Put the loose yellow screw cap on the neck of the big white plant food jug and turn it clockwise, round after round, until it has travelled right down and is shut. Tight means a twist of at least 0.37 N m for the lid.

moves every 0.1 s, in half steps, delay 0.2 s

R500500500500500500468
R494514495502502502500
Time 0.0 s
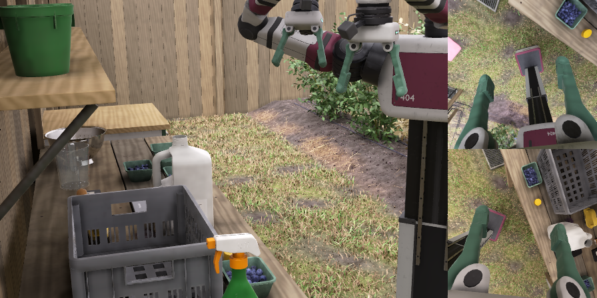C515 R545546621484590459407500536100e521524685 L569550538500600500414500551100e621514563

R485538490503504506500e500506504
R475562485505506509500e505502513
R466580482505510511500e505506515
R458590482501512510500e510496519
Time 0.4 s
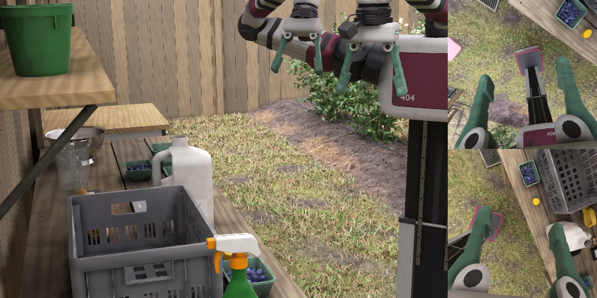C515 R542554619479590462408495539085e521525686 L569550538500600500414500551100e621514563

R456596481499512508500e508500517
R457598486495510508500e497520508
R459598486493506507500
R461600486489504505500
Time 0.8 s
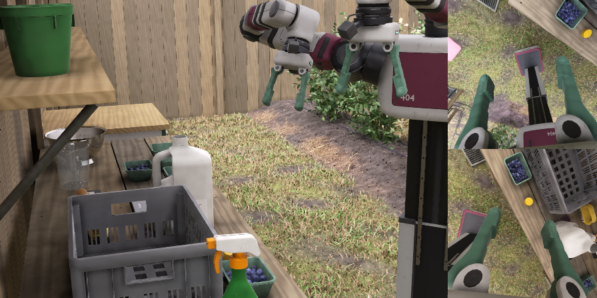C515 R532575616471589464412490547068e522527688 L569550538500600500414500551100e621514563

R463602488487504505500
R465600490485502505500
R465600490481500504500
R465600492479502504500
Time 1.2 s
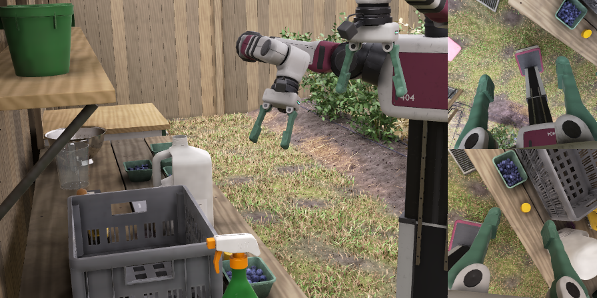C515 R524598613467584457413491549068e520544691 L569550538500600500414500551100e621514563

R464600494479504504500
R462600498481506506500
R460602500481506506500
R462600500483506506500
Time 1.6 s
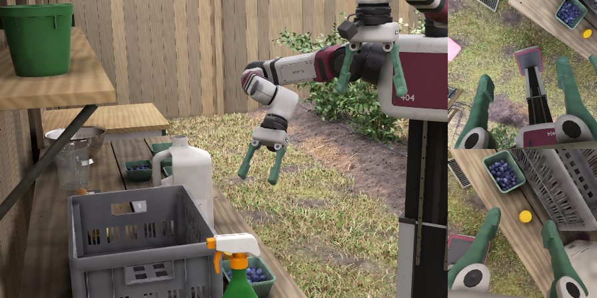C515 R516620611463576446415496552068e527568700 L569550538500600500414500551100e621514563

R466596500483506506500
R472582501485506505500
R478564500487504505500
R486540499
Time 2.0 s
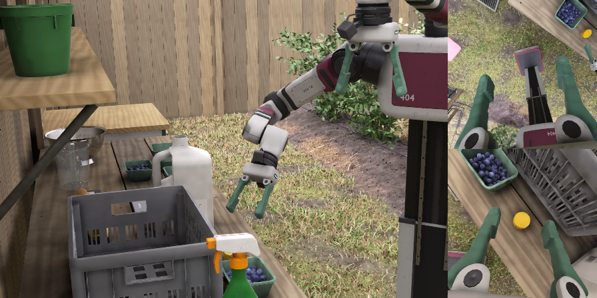C515 R508640612458567439417500556068e542589703 L569550538500600500414500551100e621514563

R496516500498502502500
R500502500
hold
hold
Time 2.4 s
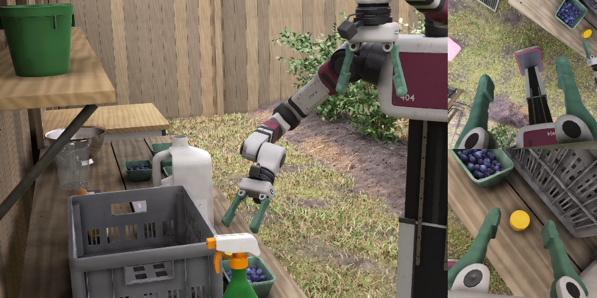C515 R507645611456564437418500557068e546594702 L569550538500600500414500551100e621514563

R495510493
R484528480
R479544472
R479552470500500500494
R482550476
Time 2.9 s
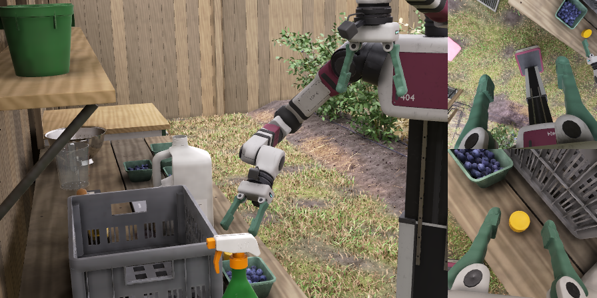C515 R504649609456564437418500557068e548599697 L569550538500600500414500551100e621514563

R489540485
R495524493
R498510498
hold
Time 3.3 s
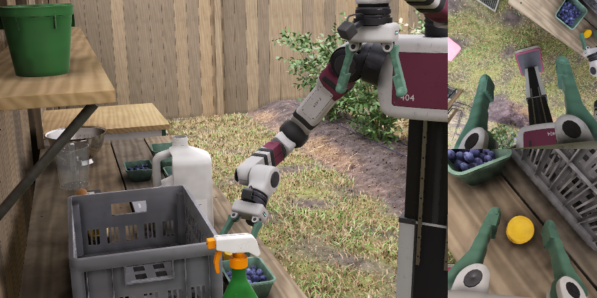C515 R501659604456564437418500557065e551605690 L569550538500600500414500551100e621514563

R500498500500500500468
R500498500
hold
hold
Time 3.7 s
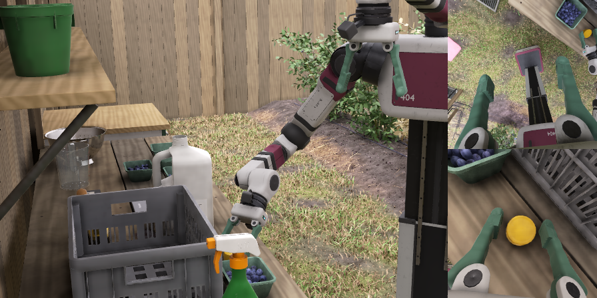C515 R501660604456564437418500557054e551605689 L569550538500600500414500551100e621514563

hold
hold
hold
hold
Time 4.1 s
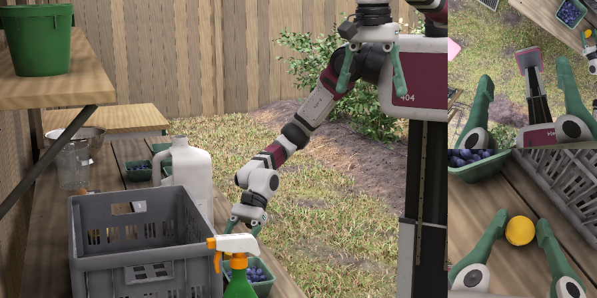C515 R501660604456564437418500557045e551605689 L569550538500600500414500551100e621514564

hold
hold
R495476512
R490448523
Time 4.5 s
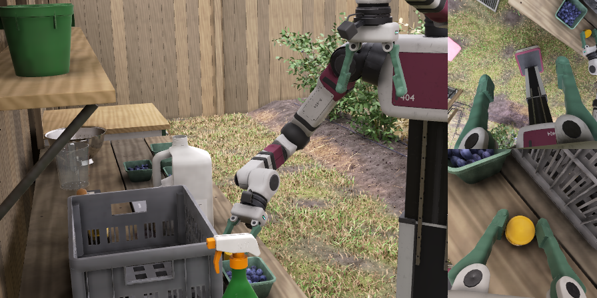C515 R501660604456564437418500557045e551605689 L569550538500600500414500551100e621514563

R487426533
R484414537500502500500
R482410536498508500500
R482414534500516500500
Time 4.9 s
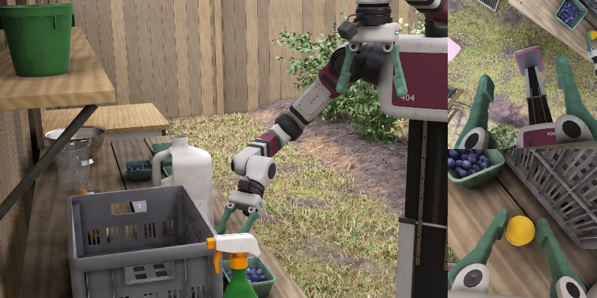C515 R498647609456565437418500557045e542593699 L569550538500600500414500551100e621514563

R485426533500526500500
R485436529500532500500
R485442527500536502500
R485446527500538502500
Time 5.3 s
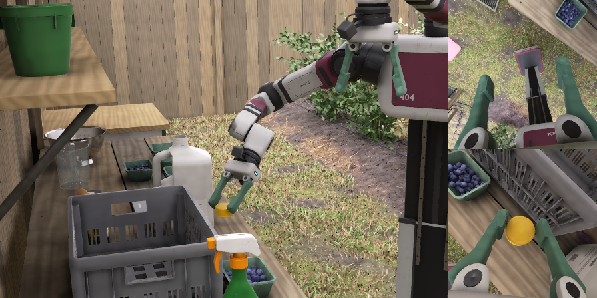C515 R495630617448565444427501568045e532572704 L569550538500600500414500551100e621514563

R485450525500536500500
R485454525500536500500
R485456527500536500500
R487456527500536500500
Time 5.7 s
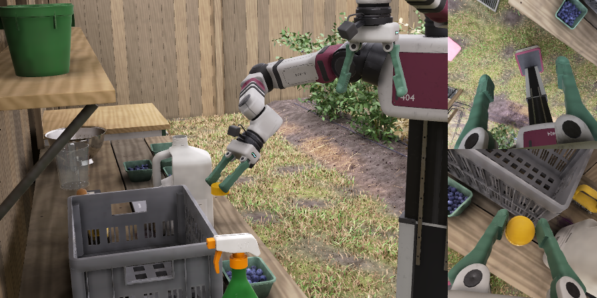C515 R492618623435564460448500585045e526561701 L569550538500600500414500551100e621514563

R487458527500536500500
R487460529500536500500
R489462531502536500500
R489462531502536500500
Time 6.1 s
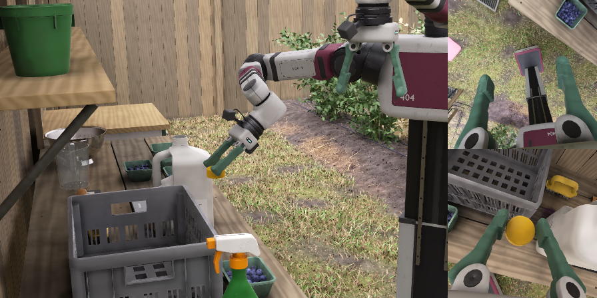C515 R489609629427565479473501596045e523554697 L569550538500600500414500551100e621514563

R487462531500536500500
R485464533500536502500
R486464537502536502500
R486464539502534500500
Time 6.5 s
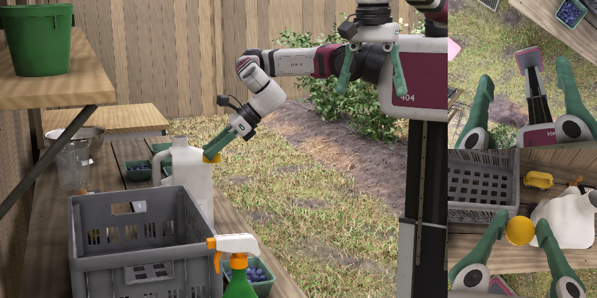C515 R486600636424565499500501600045e521551694 L569550538500600500414500551100e621514564

R484466543500534500500
R481468546500536500500
R479472552500536500500
R476476556500534500500
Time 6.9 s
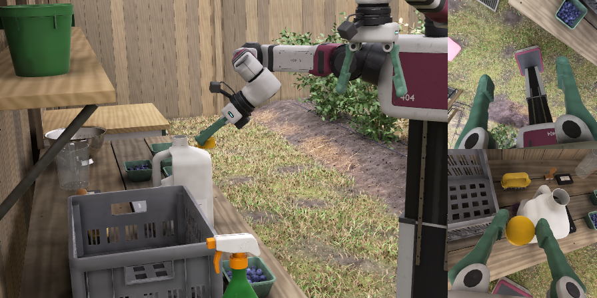C515 R483593644426564520526500597045e520545692 L569550538500600500414500551100e621514564

R478484556502530500500
R481492548502524500500
R489496529500512500500
hold
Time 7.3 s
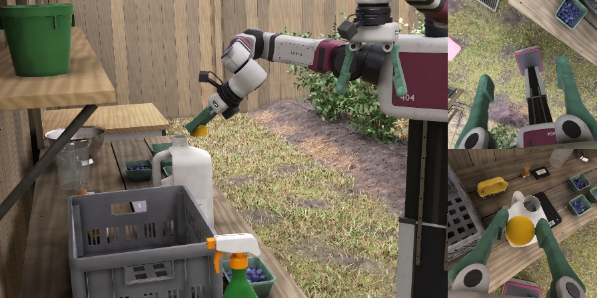C515 R478589656433565537549500587045e522535693 L569550538500600500414500551100e621514564

hold
hold
hold
hold
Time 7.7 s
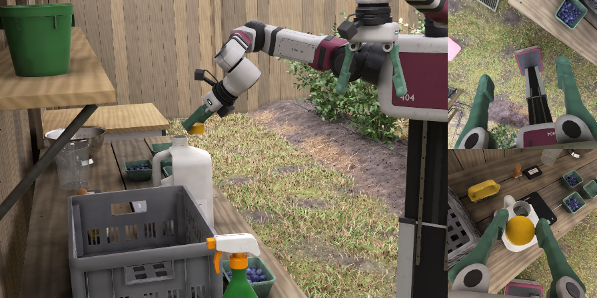C515 R477588659435565539551500586045e522533692 L569550538500600500414500551100e621514564

R483500512505500511500
R466502523510500519500
R457510528514500522500
R459514526514500522500
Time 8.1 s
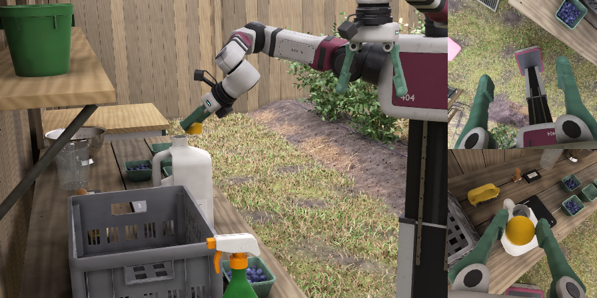C515 R473589661430558542551500586045e522535693 L569550538500600500414500551100e621514564

R472516517509500515500
R485514509503500508500
R491508507
R491504507500500500500
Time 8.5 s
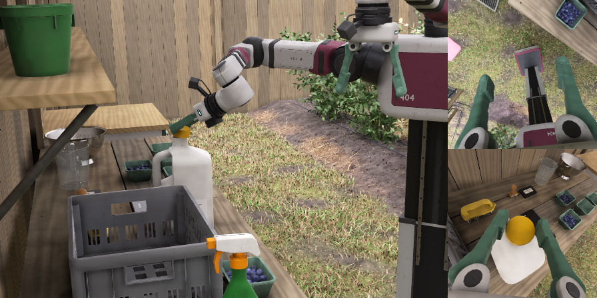C515 R466592665425548545551500586045e521545695 L569550538500600500414500551100e621514564

R491504505497500492500
R491510505491500485500
R493516505488500481500
R496518504486500478500
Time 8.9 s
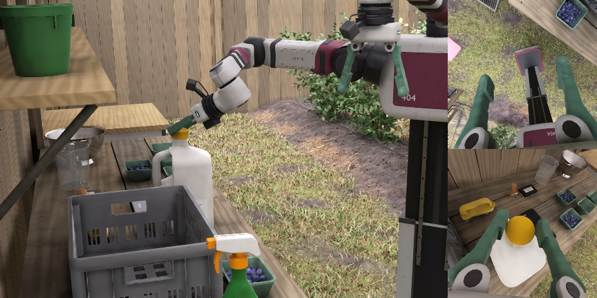C515 R465593666428553544551500586045e522542695 L570550538500600500414500551100e621514563

R498516500489500485500
R502514498497500494500
R502510498498500498500
hold
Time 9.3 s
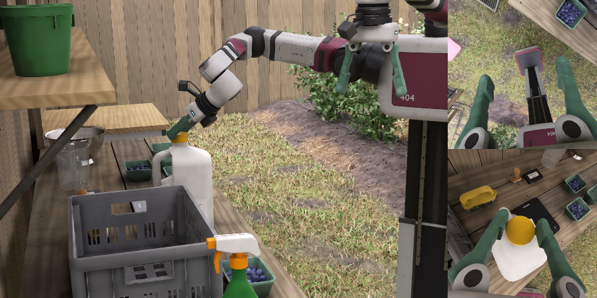C515 R465596666434563540551500586045e522538695 L569550538500600500414500551100e621514564

hold
hold
R502506500498500498517
hold
hold
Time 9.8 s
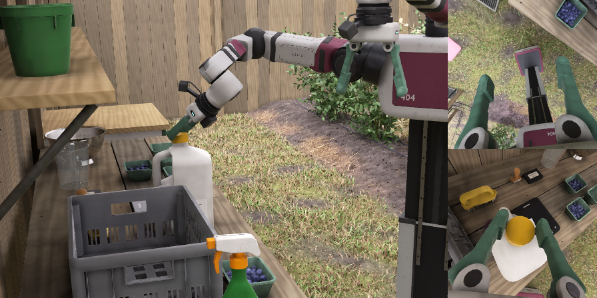C515 R465596666434563540551500586045e522538695 L570550538500600500414500551100e621514564

R500504500500500498500
hold
hold
R504500500496506496500
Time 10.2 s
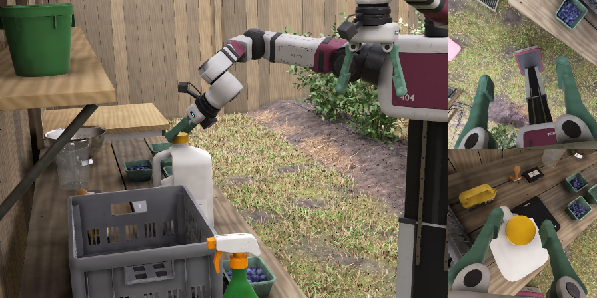C515 R465597666434564539551500586062e522538695 L569550538500600500414500551100e621514564

R504500500491518487500
R502500500486528480500
R502502500484528478500
R504504500482526480500
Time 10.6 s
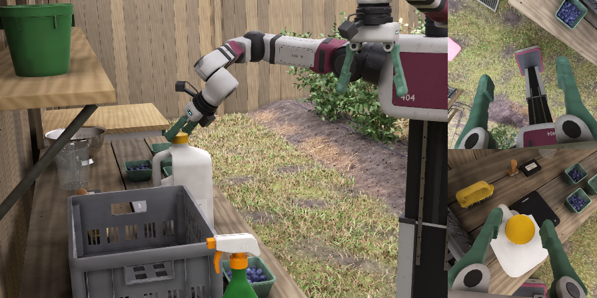C515 R465597666445572543562500579062e521542694 L570550538500600500414500551100e621514564

R504504500480526480500
R504504498478524480500
R506504499476522479500
R506502499474516479500
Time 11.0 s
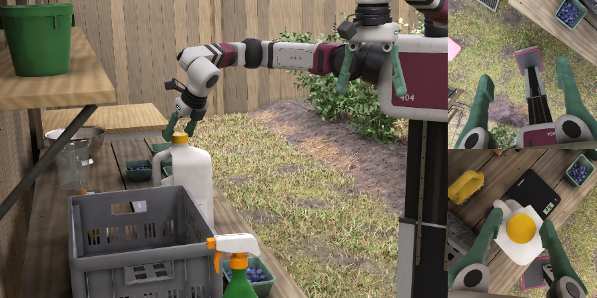C515 R466598666466586539576500565062e520545692 L569550538500600500414500551100e621514564

R502502496472510479500
R502504496470506479500
R504504496468500479500
R502502496470494479500
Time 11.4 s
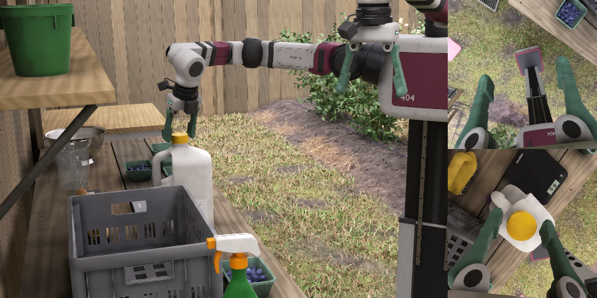C515 R467599665485596522581500558062e520544692 L569550538500600500414500551100e621514564

R502502496470490479500
R504502496478466482500
R502502498491428491500
R500500498498402498500
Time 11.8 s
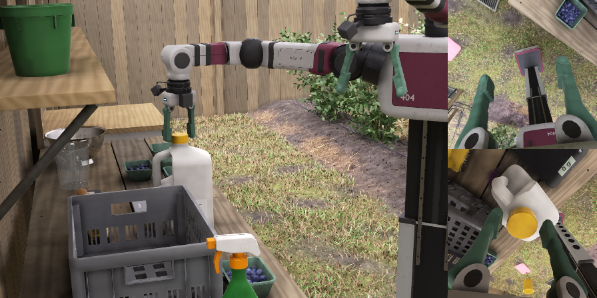C515 R468599665499600501573500568062e520545693 L569550538500600500414500551100e621514564

R500498498502394500500
R502498500502392500500
R502500500500390500500
R500500500500392500500
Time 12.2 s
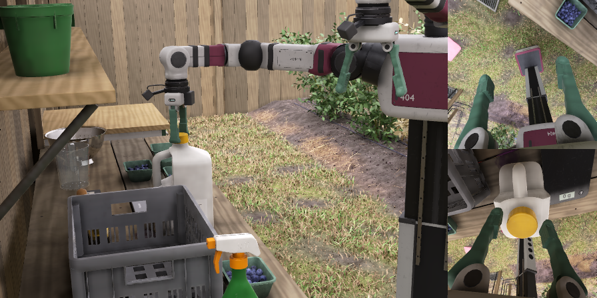C515 R468599664500600500505500600062e520546692 L569550538500600500414500551100e621514564

R500500502500392500500
R500500500500392500500
R500500500500392500500
R500500500500392500500
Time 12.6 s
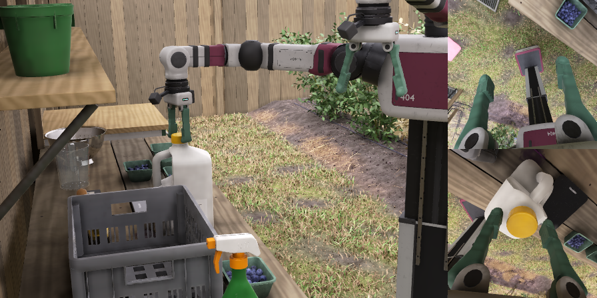C515 R468599664500600500430500572062e520546692 L569550538500600500414500551100e621514564

R502500500500392500500
R502500500498392500500
R500498500500392500500
R500498500500392500494
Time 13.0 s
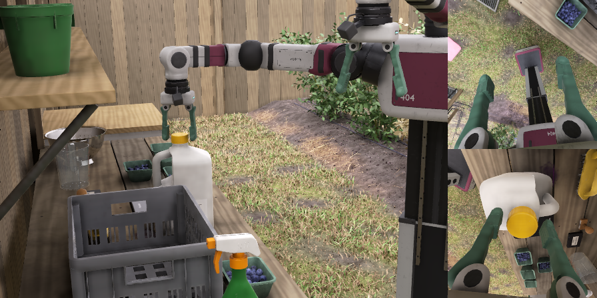C515 R468600664500600500400500498062e520546692 L569550538500600500414500551100e621514564

R502500500500392500500
R502500500500416500500
R500500500500460500500
hold
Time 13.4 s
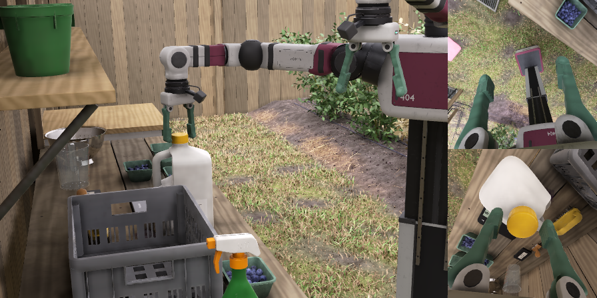C515 R468600664500600500428500430059e520546692 L569550538500600500414500551100e621514564

hold
R502500500500500500474
hold
R500498500
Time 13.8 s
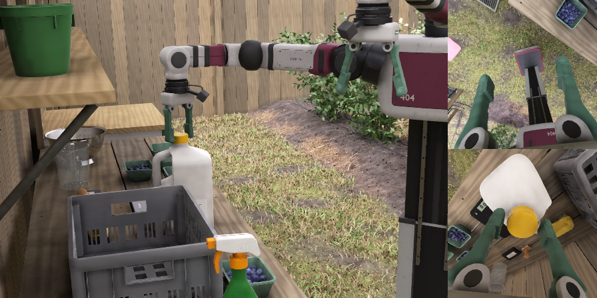C515 R468600664500600500432500427052e520546692 L569550538500600500414500551100e621514564

hold
hold
hold
hold
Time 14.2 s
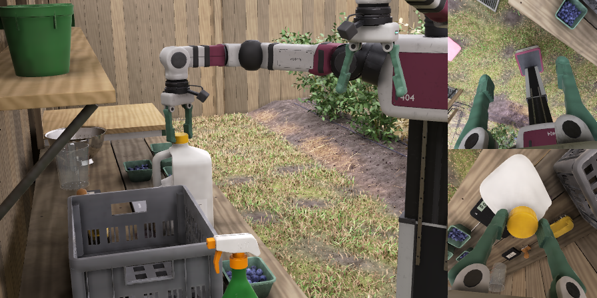C515 R468600664500600500432500427046e520546692 L569550538500600500414500551100e621514564

hold
hold
hold
R500500500500532500500
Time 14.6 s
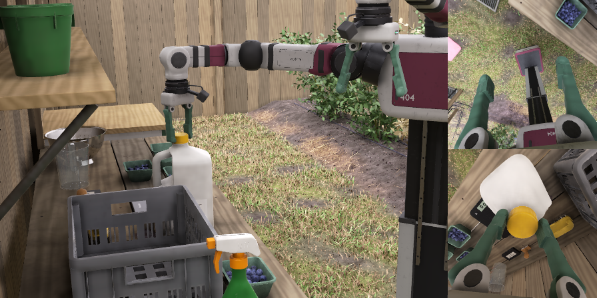C515 R468600664500600500432500427046e520546692 L569550538500600500414500551100e621514564

R500502500500566500500
R500504500500588500500
R500504500500602500500
R498506500500608500500
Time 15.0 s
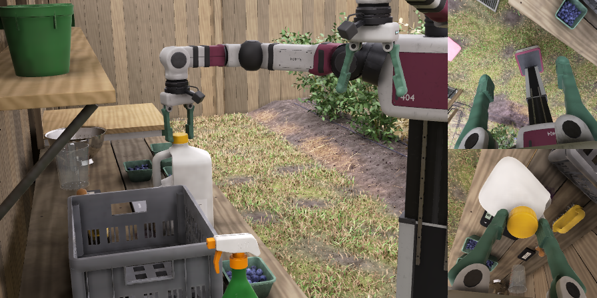C515 R468600664500600500408500461046e520546692 L569550538500600500414500551100e621514564

R498508500500610500500
R498510500500610500500
R498512500500610500500
R496512500500612500500
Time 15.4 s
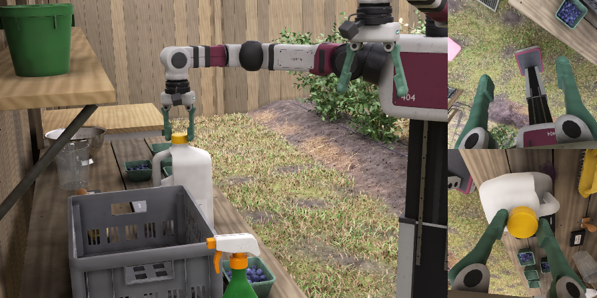C515 R468600664500600500409500542046e520547692 L570550538500600500414500551100e621514564

R496514502500612500500
R496516502500610500500
R496518502500610498500
R494520501500610498500
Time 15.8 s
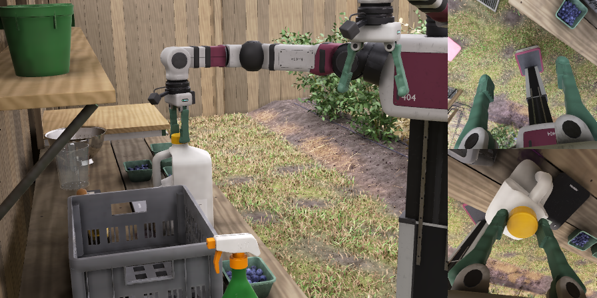C515 R468600664499600500470500595046e520547692 L570550538500600500414500551100e621514564

R494520501500610498500
R494522501500610498500
R494524501500612498500
R494526501500612500500
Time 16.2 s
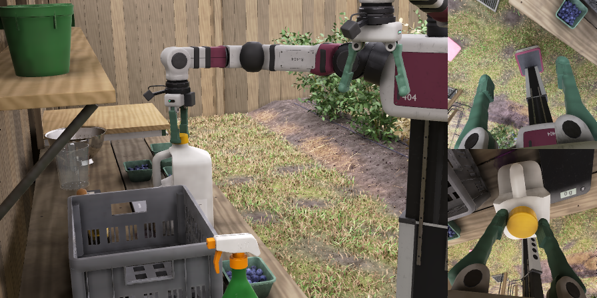C515 R468600664500600500551500586046e519548691 L571550538500600500414500551100e621514564

R492528501500610500500
R492528501498610498500
R492528501498610500500
R492528501500608500500
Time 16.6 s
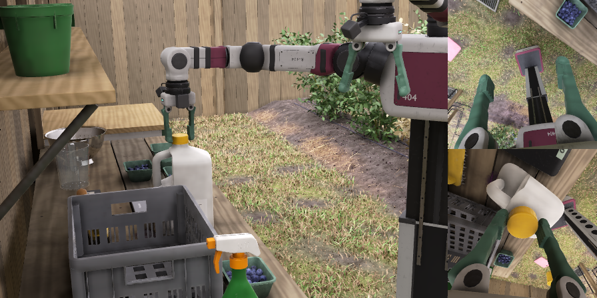C515 R468600664500600500598500520046e519548691 L571550538500600500414500551100e621514564

R492528501500602498500
R492528501500586498500
R494528501500570498500
R494528501500556498500
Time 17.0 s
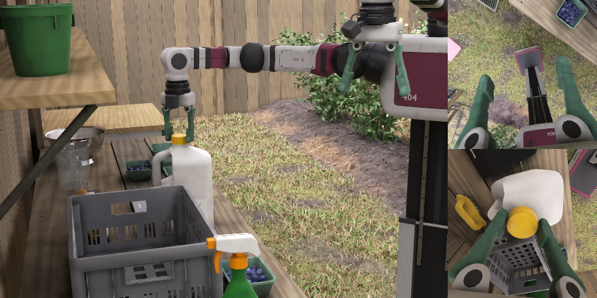C515 R468600664500600500586500448046e519548691 L571550538500600500414500551100e621514564

R494528501500542498500
R494528501500524498500
hold
hold
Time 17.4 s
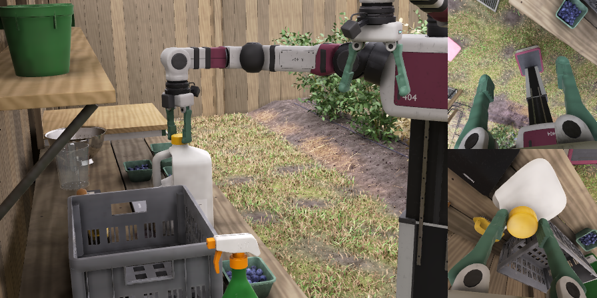C515 R468600664500600500566500425046e519548691 L571550538500600500414500551100e621514564

R496516500500502500500
R500504500500500500522
R500502500
L498500500
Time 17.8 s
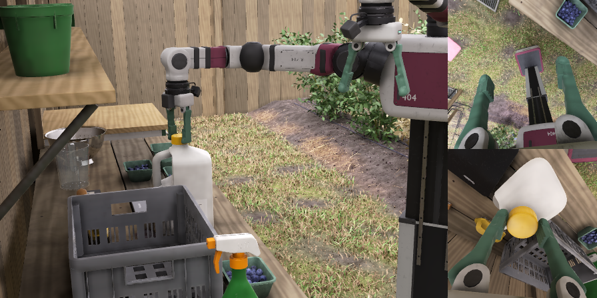C515 R468600664500600500566500425046e520547692 L570550538500600500414500551100e621514564

R502500500
hold
hold
R500494500
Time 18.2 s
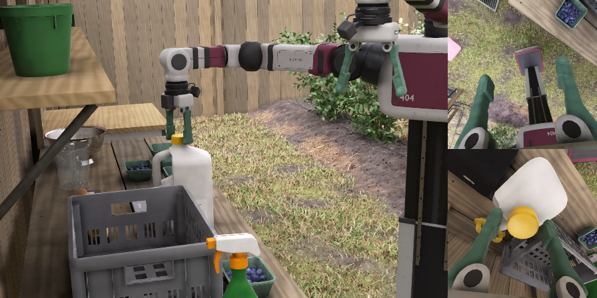C515 R468601664500600500566500425068e520546692 L569550538500600500414500551100e621514564

R500470500
R500442498
R509418495
R517406490
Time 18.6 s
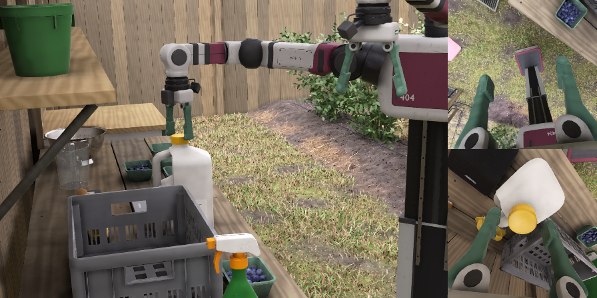C515 R467594664500600500566500425068e520542692 L569550538500600500414500551100e621514564

R521418488
R521440488
R513468493
hold
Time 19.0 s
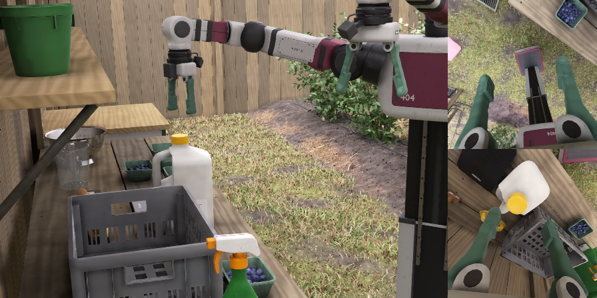C515 R471577662499600500566501425068e522530691 L570550538500600500414500551100e621514564

hold
hold
hold
hold
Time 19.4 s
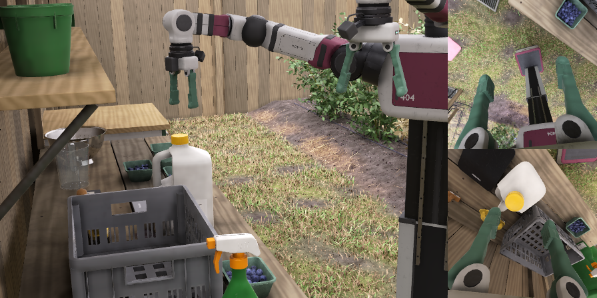C515 R471576661500600500566500425068e522529691 L569550538500600500414500551100e621514564

hold
R502500498
hold
hold
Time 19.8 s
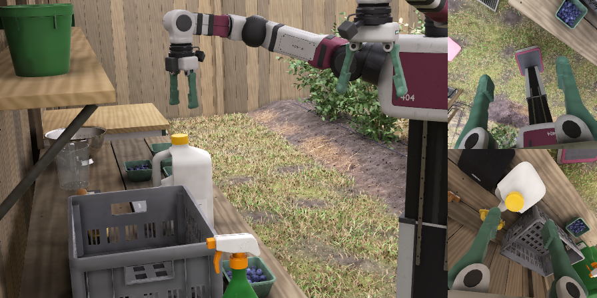C515 R472576661500600500566500425068e522529691 L570550538500600500414500551100e621514564

hold
hold
hold
hold
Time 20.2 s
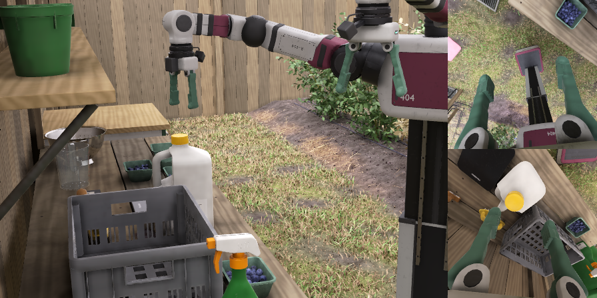C515 R472576661500600500566500425068e522529691 L569550538500600500414500551100e621514564

hold
hold
hold
hold
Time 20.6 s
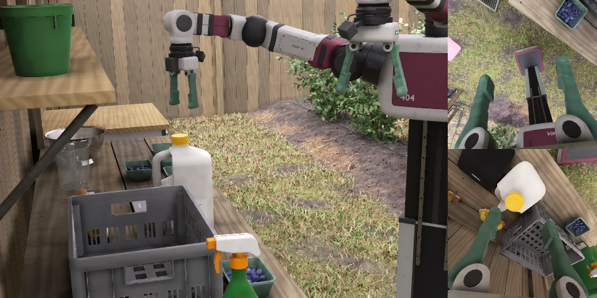C515 R472576661500600500566500425068e522529691 L569550538500600500414500551100e621514564

hold
